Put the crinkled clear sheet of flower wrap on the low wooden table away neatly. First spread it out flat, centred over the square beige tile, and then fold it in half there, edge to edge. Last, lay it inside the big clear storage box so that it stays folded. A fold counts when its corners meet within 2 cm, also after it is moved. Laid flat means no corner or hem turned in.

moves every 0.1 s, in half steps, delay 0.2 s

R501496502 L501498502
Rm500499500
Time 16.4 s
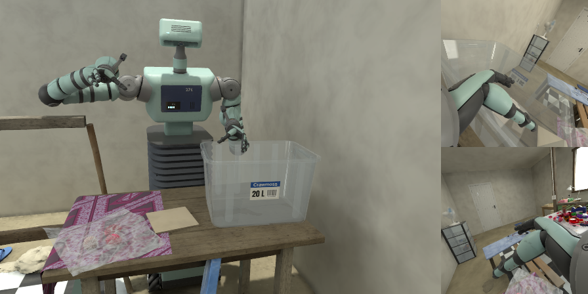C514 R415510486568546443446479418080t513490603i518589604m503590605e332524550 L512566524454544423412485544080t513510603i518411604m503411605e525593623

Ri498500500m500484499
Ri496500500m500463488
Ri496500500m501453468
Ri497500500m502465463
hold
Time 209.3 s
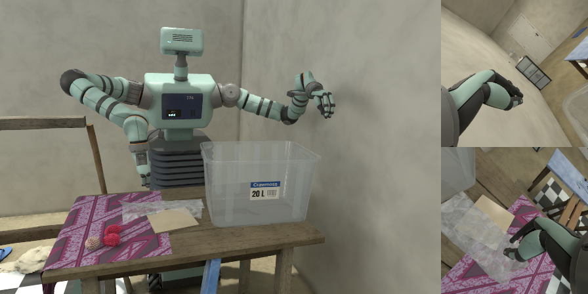C514 R441593493497589545523544413006t512525604i513553605m505536562e372509515 L593533503513587452474550583000t512465604i518458605m503459605e584547605

R507536567488500497500
R506540561490500498500
R506542555490498498500
R504542551492498497500
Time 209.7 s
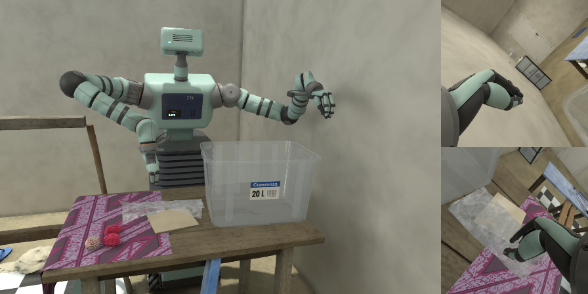C514 R444601509499594534524533409006t512525604i513553605m505536562e374514513 L593533503513587452474550583000t512465604i518458605m503459605e584547605

R502532541495500498500
R501520526496500500500
R500510513
hold
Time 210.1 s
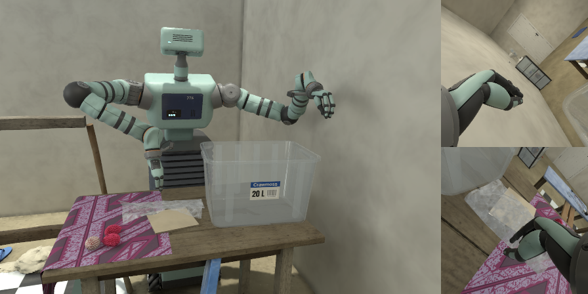C514 R445609518500596529525528407006t512525604i513553605m505536562e376521512 L593533503513587452474550583000t512465604i518458605m503459605e584547605

hold
hold
R498504496
R498512492
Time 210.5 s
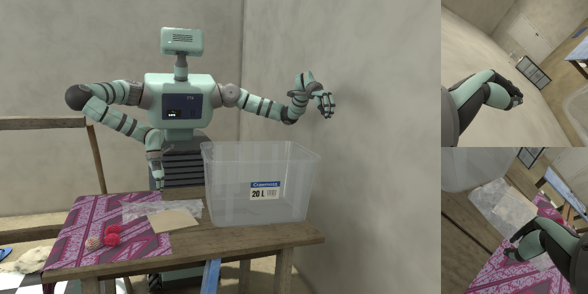C514 R445610519500596528525527407006t512525604i513553605m505536562e377523512 L593533503513587452474550583000t512465604i518458605m503459605e584547605

R499522487
R500528485
R500526487
R501522488
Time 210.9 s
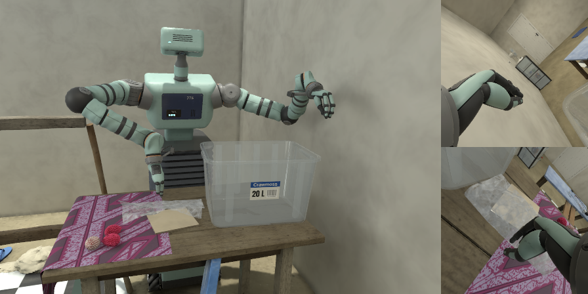C514 R445615517500596529525528407006t512525604i513553605m505536563e378526512 L593533503513587452474550583000t512465604i518458605m503459605e584547605

R500520487e512510497
R503520488
R504516489
R500510491
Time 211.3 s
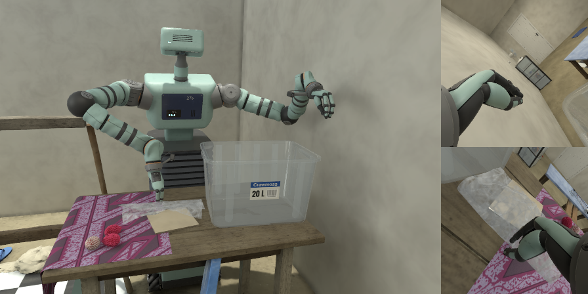C514 R446621513500596528525528407006t512525604i513553605m505536562e380529511 L593533503513587452474550583000t512465604i518458605m503459605e584547605

R498504496
R500500500
hold
hold
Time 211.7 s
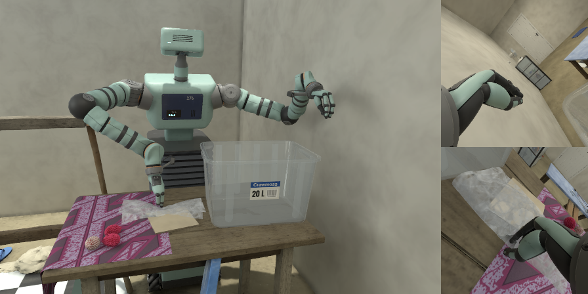C514 R446622512500596528525528407006t512525604i513552605m505536562e380530511 L593533503513587452474550583000t512465604i518458605m503459605e584547605

R498498501
hold
Ri499502501
R497490504
R497480504
R492472506
R485468509499500503500
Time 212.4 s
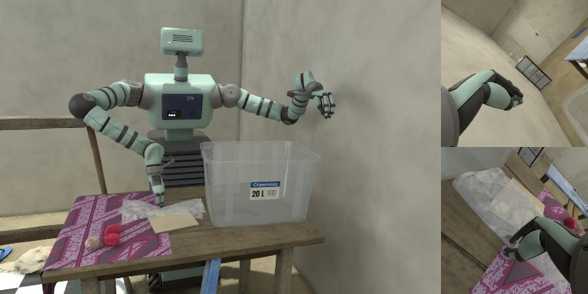C514 R446621512500596528525527407006t512525604i513553606m505536562e380529511 L593533503513587452474550583000t512465604i518458605m503459605e584547605

R472468511498498505500i500499499
R459470511497498508500
R452472511498498510500
R451474509498496510500
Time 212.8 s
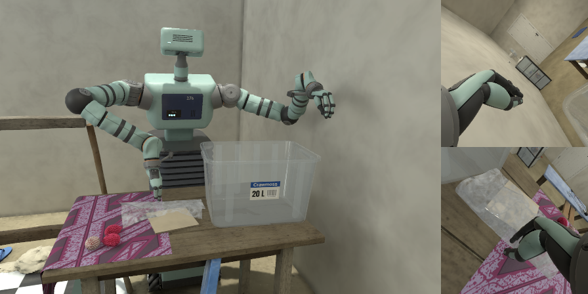C514 R441615514497596527525527407006t512525604i513553605m505536562e375524512 L593533503513587452474550583000t512465604i518458605m503459605e584547605

R464480508499498507500
R478488506500498504500
R488492503500500504500
hold
